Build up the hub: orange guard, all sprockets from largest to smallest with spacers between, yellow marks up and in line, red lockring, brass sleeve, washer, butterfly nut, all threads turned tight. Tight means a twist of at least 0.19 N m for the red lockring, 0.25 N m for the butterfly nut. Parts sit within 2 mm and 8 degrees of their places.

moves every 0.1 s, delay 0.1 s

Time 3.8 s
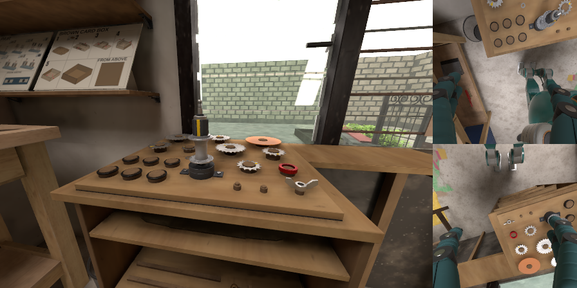C517 R533470287500600500409500542126t500425646i512574647m488574647e597427252 L440455311500600500590500457126t500575645i512426647m488426647e386418264 E525516

hold
B500501501
B501505505
B502510510
B503515515
B504520519
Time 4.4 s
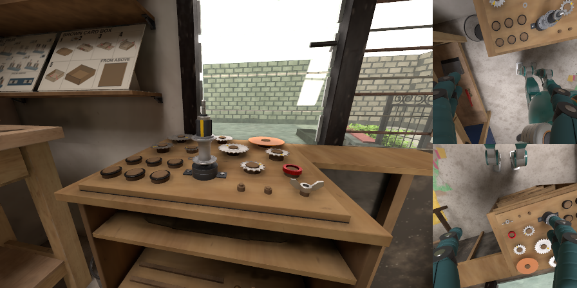C516 R532471288500600500409500542126t500425646i512574647m488574647e595427253 L438455311500600500591500458126t500575645i512426647m488426647e384418264 E525516

B505524524
B505527528
B505530531
B506534533
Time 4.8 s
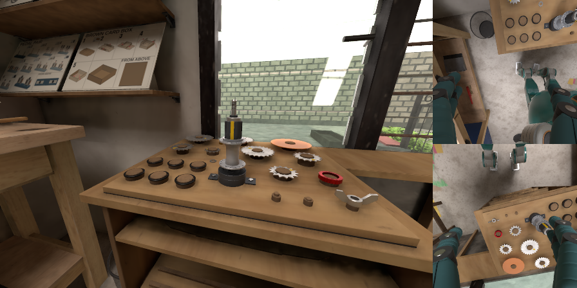C516 R529471289500600500408500540126t500425646i512574647m488574647e593427255 L435456310500600500591500459126t500575645i512426647m488426647e382418262 E525516

B506536535
B507537537
B507537537
B507538537
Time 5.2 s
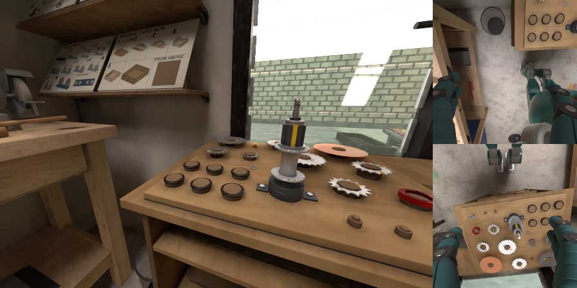C515 R531471285500600500409500542126t500425646i512574647m488574647e593427253 L437455309500600500590500457126t500575645i512426647m488426647e381418261 E525516

B506537537
B506536536
B506534534
B505531531
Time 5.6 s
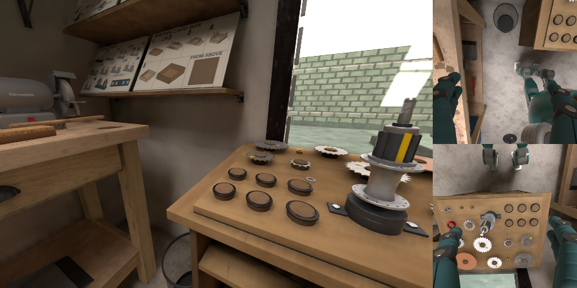C516 R529472285500600500409500542126t500425646i512574647m488574647e590428252 L435456309500600500590500457126t500575645i512426647m488426647e379419262 E525516

B505528528
B505524525
B504520520
B503516516
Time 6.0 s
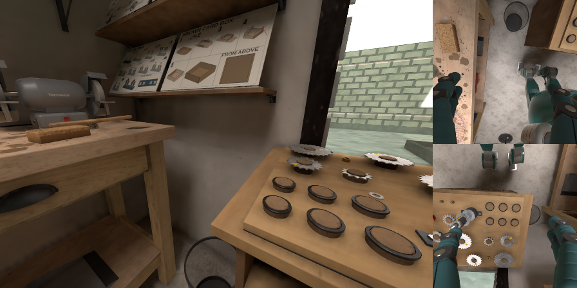C516 R532467287500600500409500541126t500425646i512574647m488574647e596423253 L438452310500600500591500458126t500575645i512426647m488426647e385414263 E525516

B502511511
B501506506
hold
hold
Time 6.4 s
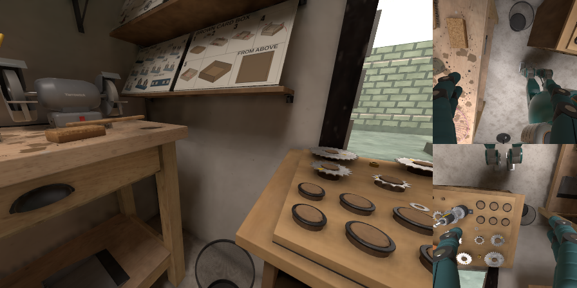C515 R534469288500600500409500542126t500425646i512574647m488574647e598425253 L440454311500600500591500458126t500575645i512426647m488426647e387416263 E525516

hold
hold
hold
E494500
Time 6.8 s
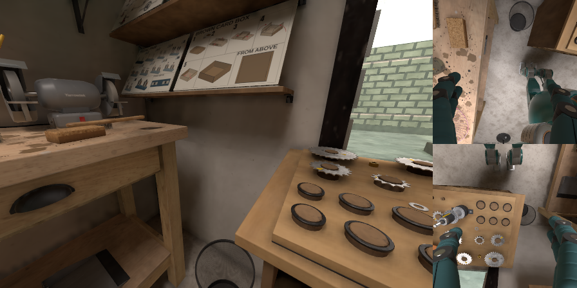C516 R533469286500600500409500542126t500425646i512574647m488574647e597426251 L440454310500600500591500458126t500575645i512426647m488426647e386417263 E525516

E473500
E442500
E407500
E380500
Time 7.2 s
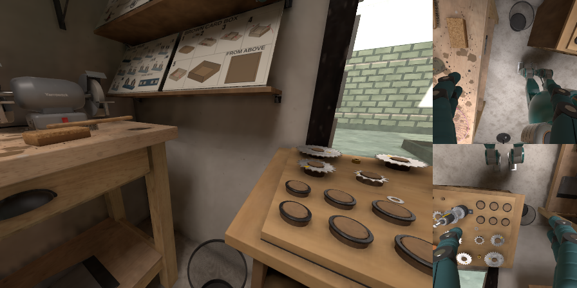C516 R527472288500600500407500537126t500425646i512574647m488574647e593428257 L432457307500600500593500463126t500575645i512426647m488426647e381419257 E520516

E365500
E365500
E380500
E408500
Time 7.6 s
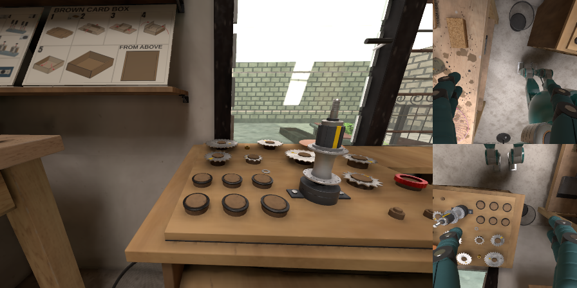C515 R495471295500600500401500487126t500425646i512574647m488574647e567427300 L403456264500600500599500513126t500575645i512426647m488426647e383418196 E493516

E444500
hold
hold
hold
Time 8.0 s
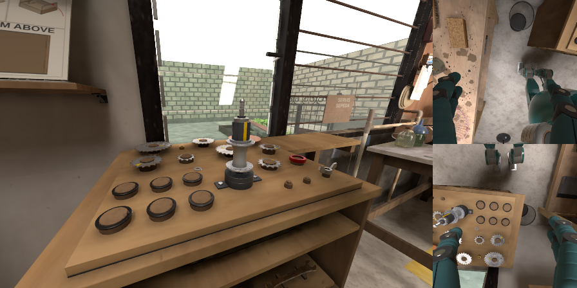C516 R471470290500600500413500451126t500425646i512574647m488574647e536426321 L396455228500600500588500548126t500575645i512426647m488426647e403417157 E471516

hold
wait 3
Rt500495498i500505498m500505498
Rt500486491i500515492m500515492
Rt500478484i500523486m500523486
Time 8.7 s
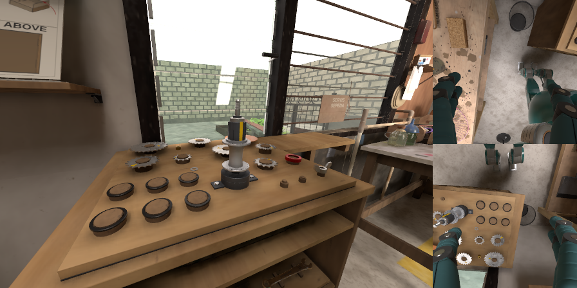C516 R470469287500600500414500449126t500422644i512576646m488576646e535425320 L397454223500600500586500551126t500575645i512426647m488426647e406416152 E470516

Rt500479483i500523484m500523484
Rt500486488
hold
hold
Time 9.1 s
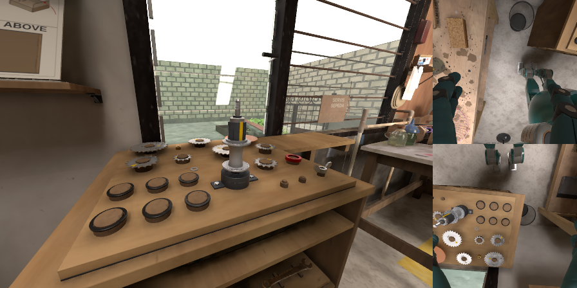C516 R470469287500600500414500449126t500400627i512600630m488600630e535425320 L397454223500600500586500551126t500575645i512426647m488426647e406416152 E470516

hold
R505505509t500504504i500495503m500495503
R510510520t500512510i500487508m500487508
R517516534t500512510i500487508m500487508
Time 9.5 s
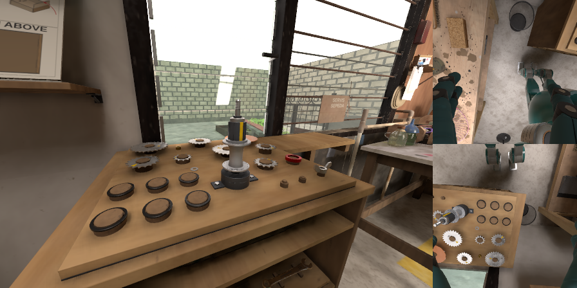C516 R471470290500600500414500449126t500401628i512598632m488598632e536426321 L397454223500600500586500551126t500575645i512426647m488426647e406416153 E470516

R522521543t500502501i500499500m500499500
R526526550500500501500t500508505i500494503m500494503
R527527553t500501501i500499501m500499501e540521510
R528527555t500508505i500492504m500492504e540518506
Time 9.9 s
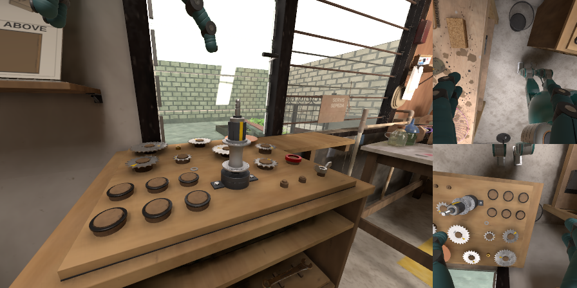C516 R480480309499600500414499449126t500411636i512589637m488589637e549434327 L397454223500600500586500551126t500575645i512426647m488426647e406416152 E470516

R527527555500500501500t500514507i500488506m500488506e536519504
R527528555t500499500i500501500m500501500e533518502
R527527554500500500500t500503502i500498502m500498502
R528528555500500500500t500494497i500505498m500505498
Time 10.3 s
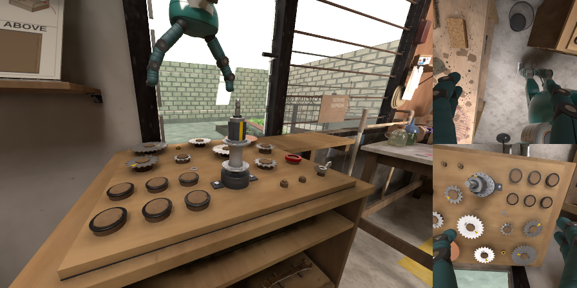C516 R492492332498600499414498449126t500417640i512583640m488583640e565442329 L397453223500600500586500551126t500575645i512426647m488426647e406416152 E470516

R528527555i500502499m500502499
R528527555500500501500
R528527554
R527528554e504511501
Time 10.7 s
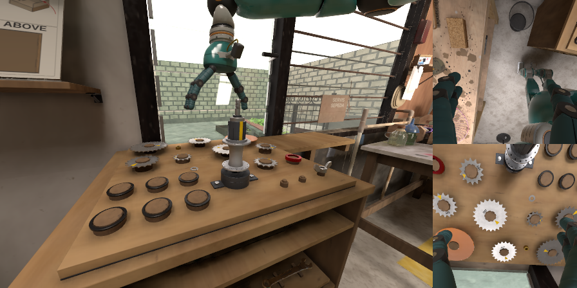C516 R504503356497600497414496449126t500413638i512585639m488585639e573450329 L397453223500600500586500551126t500575645i512426647m488426647e406416153 E470516

R526527554
R527527555
R527528554
R525526551500500501500
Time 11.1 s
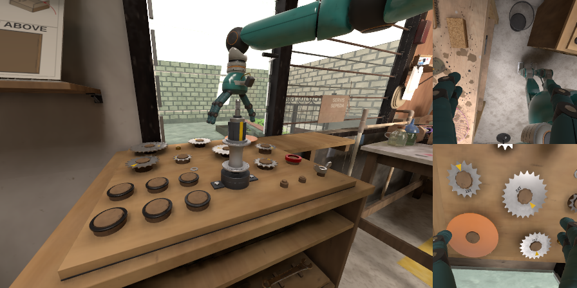C516 R516515380497600497414496449126t500413638i512586639m488586639e573456330 L397454223500600500586500551126t500575645i512426647m488426647e406416153 E470516

R522522546
R516517535
R510511523
R504505512
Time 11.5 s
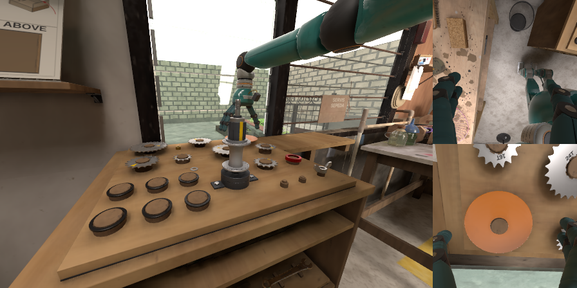C516 R524524397495600496414494449126t500413638i512586639m488586639e562464333 L397454223500600500586500551126t500575645i512426647m488426647e406416152 E470516

hold
R499500501
hold
hold
R499510499
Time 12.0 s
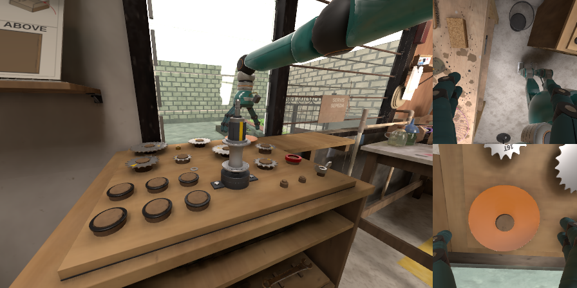C516 R525525399495600497414495449126t500413638i512586639m488586639e558465333 L397454223500600500586500551126t500575645i512426647m488426647e406416153 E470516

R499519499
R499521499
R500516500
R500509500
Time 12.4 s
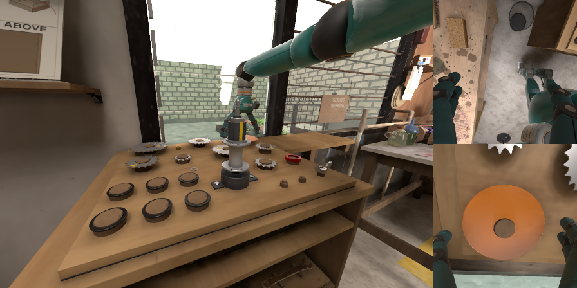C516 R525531399496600497414495449126t500413638i512586639m488586639e558468333 L397454223500600500586500551126t500575645i512426647m488426647e406416153 E470516

hold
R500500500
Rt500503502i500497502m500497502
Rt500511507i500489507m500489507
Ri500489507m500489507
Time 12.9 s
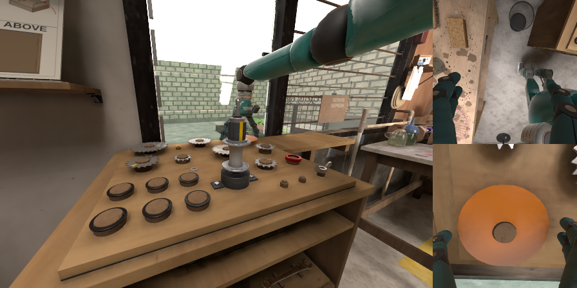C516 R525534399496600497414495449126t500414638i512585640m488585640e558469333 L397454223500600500586500551126t500575645i512426647m488426647e406416153 E470516

Rt500510505i500489505m500489505
Rt500509502i500488502m500488502
Rt500507501i500489501m500489501
Rt500500499i500488500m500497500
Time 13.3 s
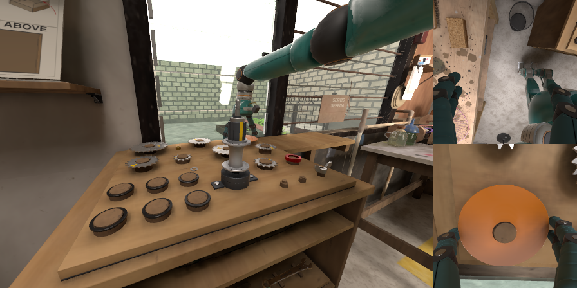C516 R525534399496600497414495449126t500427645i512571647m488571646e558469333 L397454223500600500586500551126t500575645i512426647m488426647e406416152 E470516

Rt500497500i500498501m500496502
Rt500506503i500495502m500491503
Rt500515506i500490504m500486504
Rt500517505i500488503m500486503
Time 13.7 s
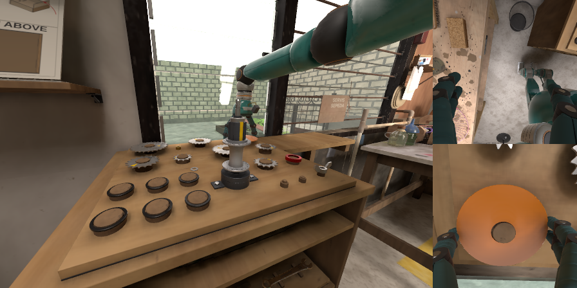C516 R524534399495600497414495449126t500424644i512567646m488569646e558469333 L397454223500600500586500551126t500575645i512426647m488426647e406416153 E470516

Rt500520506i500483502m500481502
hold
R501499500
Rm500482503
R501499500
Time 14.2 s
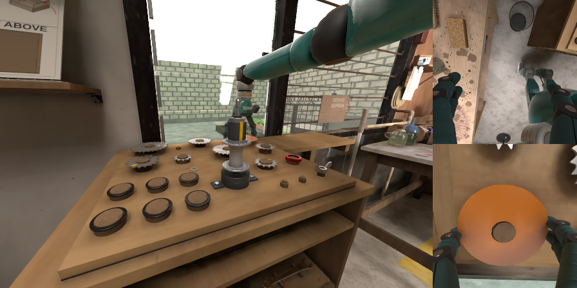C516 R524533399496600497414495449123t500427646i512566646m488568646e558469333 L397454223500600500586500551126t500575645i512426647m488426647e406416153 E470516

hold
hold
R501492501
R500486499e502489500
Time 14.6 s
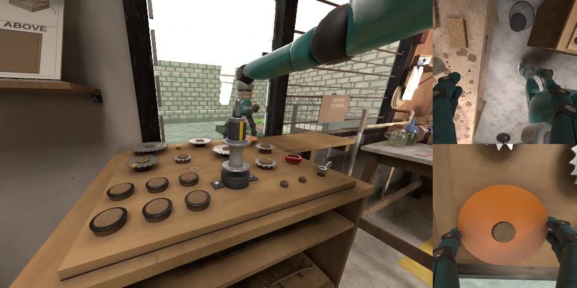C516 R524533399496600497414495449123t500427646i512566646m488568646e559469333 L397454223500600500586500551126t500575645i512426647m488426647e406416152 E470516

R499484492t500518505
R496484483
R494478471499500499500
R491471461
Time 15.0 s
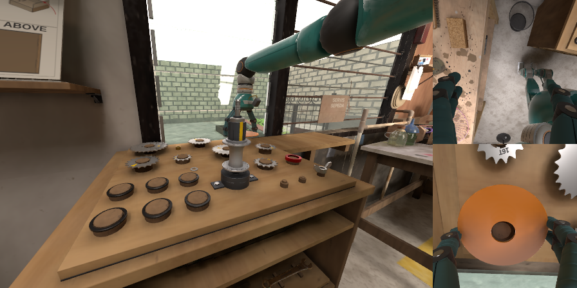C516 R524527395496600497414495449124t500426646i512566646m488568646e564464333 L397454223500600500586500551126t500575645i512426647m488426647e406416152 E470516

R490466454498500499500
R490463451497500499500
R489462449497500498500
R489462449e515479492
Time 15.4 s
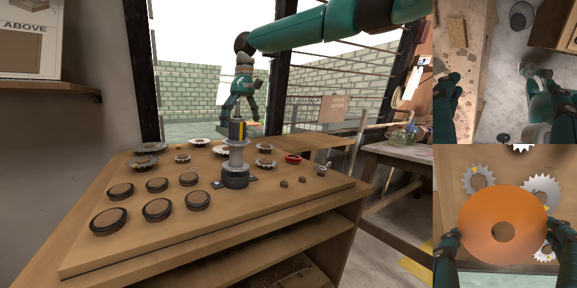C516 R520513377498600496414496449124t500426646i512566646m488568646e577456329 L397454223500600500586500551126t500575645i512426647m488426647e406416153 E470516

R489462449498500499500e510480492
R490463449497500498500e507482493
R490468450
R489471452497500499500
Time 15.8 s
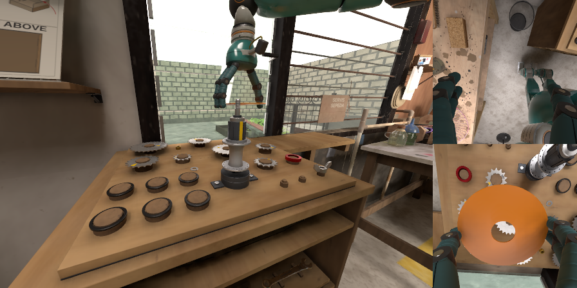C516 R516497355501600494414498449124t500426646i512566646m488568646e582447326 L397454223500600500586500551126t500575645i512426647m488426647e405416153 E470516

R489483448497500498500
R488493446497499498500
R489500451
R492505462498500499500
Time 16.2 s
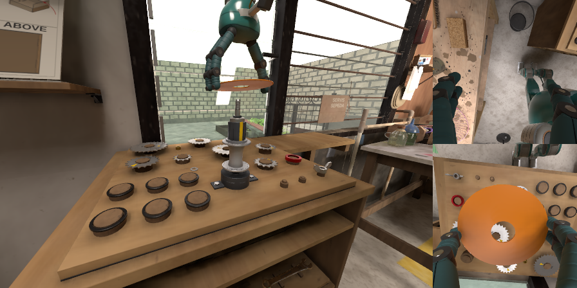C516 R513490335503600492414499449124t500426646i512566646m488568646e582444324 L397454223500600500586500551126t500575645i512426647m488426647e406416153 E470516

R495516476e497500501
R497526489498500499500
R499527496
R500522499498500500500
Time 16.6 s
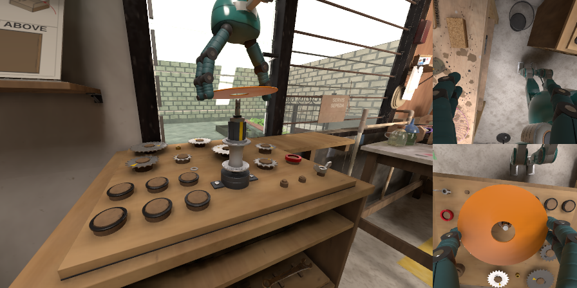C516 R510496321505599490414500449124t500426646i512566646m488568646e581444325 L397454223500600500586500551126t500575645i512426647m488426647e406416153 E470516

R500512500499500500500
hold
R500501500
hold
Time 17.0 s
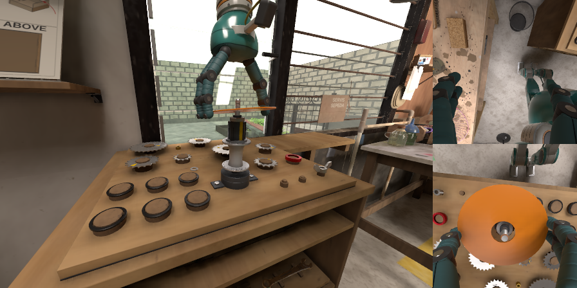C516 R510502321506599489414499449124t500426646i512566646m488568646e581446326 L397453223500600500586500551126t500575645i512426647m488426647e406416152 E470516

Rt500517505m500481504
hold
R500501500
R499503500
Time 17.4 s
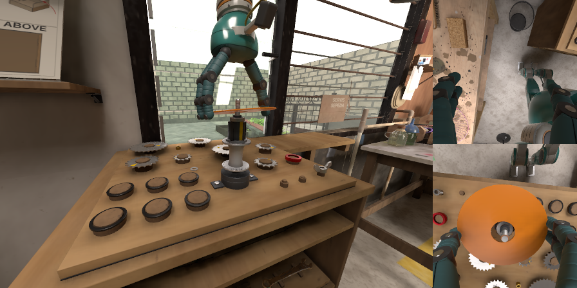C516 R510502321506599489414499449124t500426646i512565646m488567646e581447326 L397453223500600500586500551126t500575645i512426647m488426647e406416153 E470516

R499505500
R499506500
R499506499499500500500
R499505499
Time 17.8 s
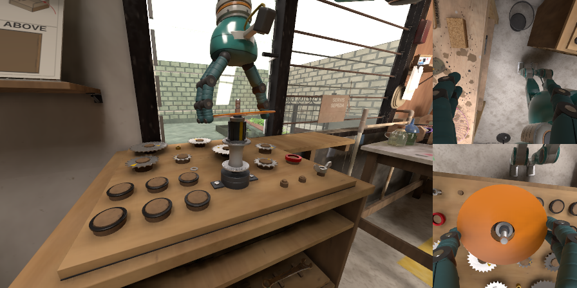C516 R510504321506599489414499449124t500425646i512565646m488567646e581447326 L397453223500600500586500551126t500575645i512426647m488426647e406416153 E470516

R499503500
R500502500
R500502500
hold
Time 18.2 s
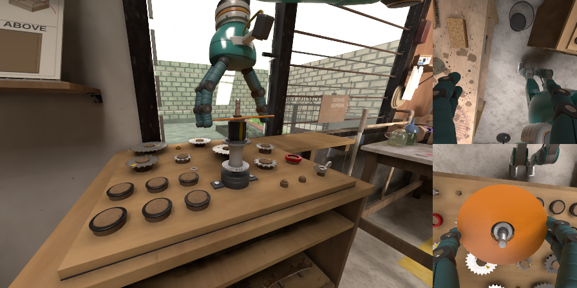C516 R509505321506599488414499449124t500425646i512565646m488567646e580448326 L397453223500600500586500551126t500575645i512426647m488426647e406416153 E470516

R501500499
R501500498502500501500
R501501498505500502500
R501502499506500503500
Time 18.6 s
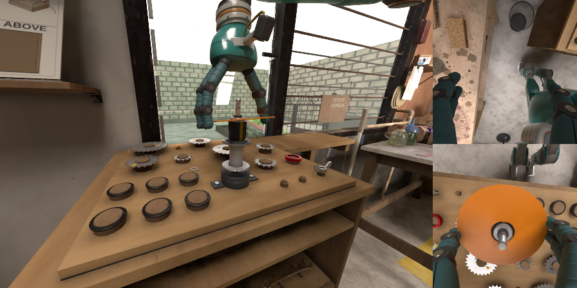C516 R510506320505599489414499449124t500425646i512565646m488567646e581448326 L397453223500600500586500551126t500575645i512426647m488426647e406416153 E470516

R500502499506500504500
R500502500505500504500
R500502500504500503500
R500501500503500501500
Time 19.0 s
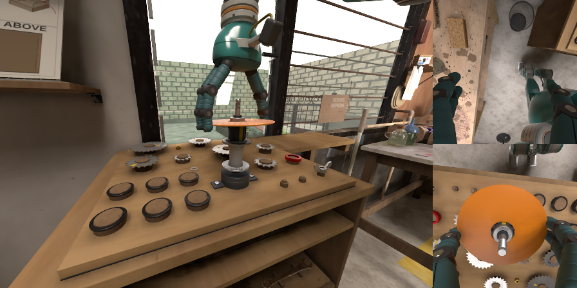C516 R510507320500600498414499449124t500425646i512565646m488567646e584448325 L397453223500600500586500551126t500575645i512426647m488426647e406416153 E470516

hold
R500500500
hold
hold
hold
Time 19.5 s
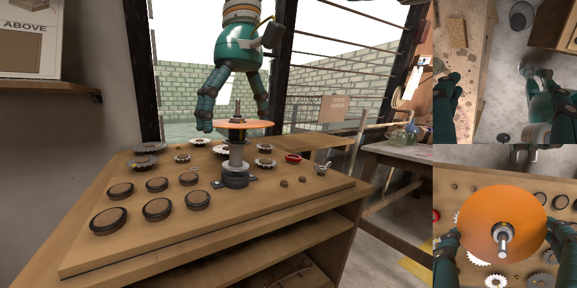C516 R510507320499600501414500449124t500425646i512565646m488567646e584448325 L397453223500600500586500551126t500575645i512426647m488426647e406416153 E470516

R500507500
R500515500501500501500
R500518500
R500516500501500501500
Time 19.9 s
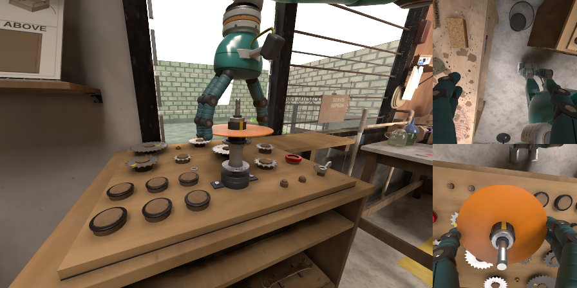C516 R510511320498600501414499449124t500425646i512565646m488567646e585449325 L397453223500600500586500551126t500575645i512426647m488426647e406416153 E470516

R500510499
Rt500513504i500488503m500487503
Rt500504502i500496501m500496501
Rt500499500i500501500m500501500
Rt500499500i500502500m500502500
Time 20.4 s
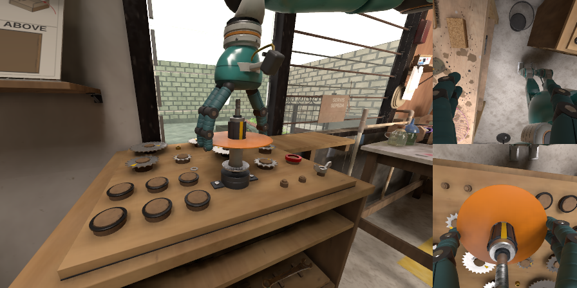C516 R510515320498600502414499449126t500423645i512566646m488568646e585451325 L397453223500600500586500551126t500575645i512426647m488426647e406416153 E470516

Rt500498499i500504500m500503500
Rt500497498i500504500m500504500
Rt500493495i500511497m500510497
Rt500496498m500508498
Rt500501500i500507498
hold
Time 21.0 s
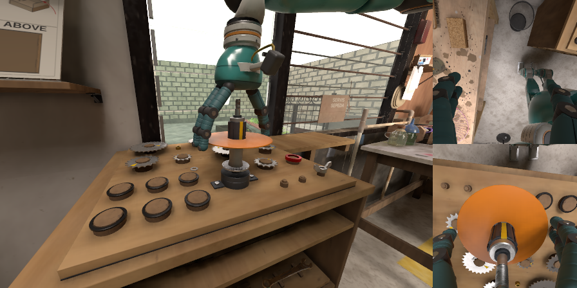C516 R510515320498600502414499449126t500417641i512576644m488578644e585451325 L397453223500600500586500551126t500575645i512426647m488426647e406416153 E470516

Rt500502501
hold
R500499500
R500495500
R500491500
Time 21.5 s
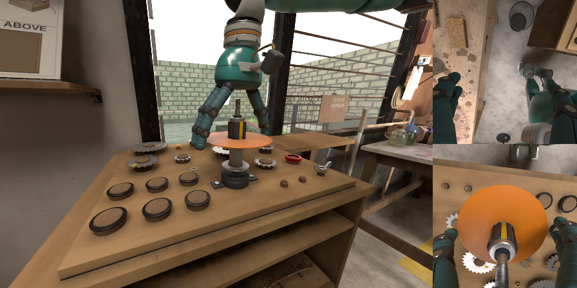C516 R510514320498600502414499449126t500420643i512579644m488579644e585451325 L397453223500600500586500551126t500575645i512426647m488426647e406416153 E470516

R500489500e499492498
R500489501
R500493501
R500498500
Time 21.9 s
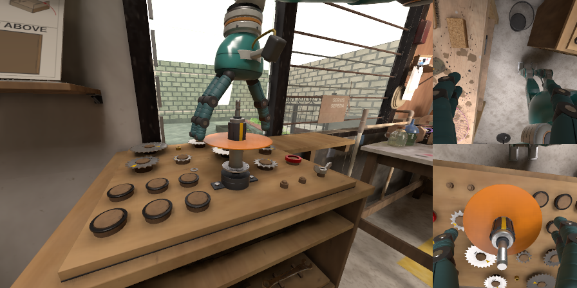C516 R510510320498600502414499449126t500420643i512579644m488579644e585448324 L397454223500600500586500551126t500575645i512426647m488426647e406416152 E470516

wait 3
Rt500501500i500499500m500499500
Rt500502501i500497501m500497501
Rt500504502i500496502m500496502
Rt500504502i500496502m500496502
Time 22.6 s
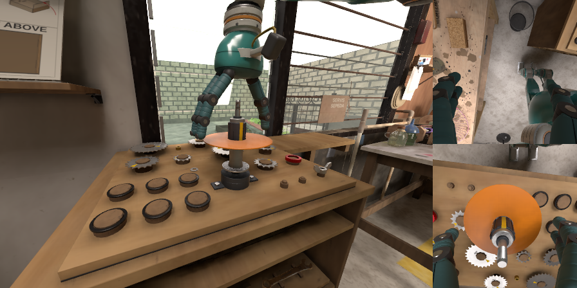C516 R510510320498600502414499449126t500421643i512578644m488577644e585448324 L397454223500600500586500551126t500575645i512426647m488426647e406416152 E470516

Rt500503502i500497502
hold
hold
hold
R498493501
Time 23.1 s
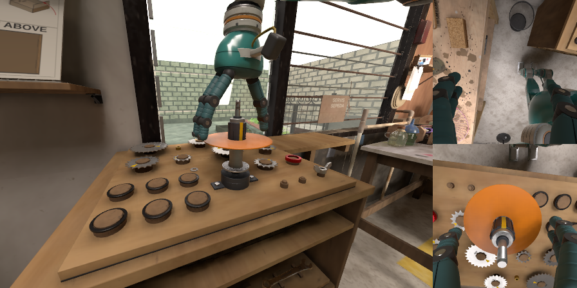C516 R510510320498600502414499449126t500425645i512574646m488574646e585448324 L397454223500600500586500551126t500575645i512426647m488426647e406416152 E470516

R495488503t500502500i500499500m500499500
R485491511500499500500t500504501i500497501m500496501
R474499519t500502500i500498500m500498500
R461506528499498500500t500503501i500497501m500496501
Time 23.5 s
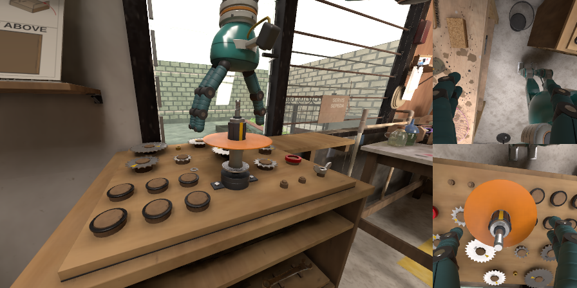C516 R507507322498600502414499448126t500427646i512573647m488573646e582448325 L397454223500600500586500551126t500575645i512426647m488426647e406416152 E470516

R453510535499497500500t500499500i500501500m500499500
R449512538500497500500i500500499m500501500e448510512
R447514539500497500500t500499499e445509508
R447516539500497500500m500501500
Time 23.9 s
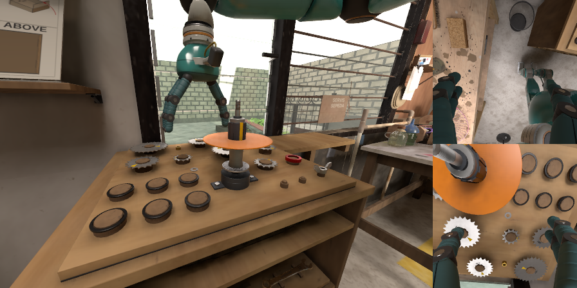C516 R488510336498600500416498445126t500427646i512572647m488571647e563452331 L397454223500600500586500551126t500575645i512426647m488426647e406416152 E470516

R449517539501497501500i500501500
R453516535501497501500
R457514532
R464511527501498500500
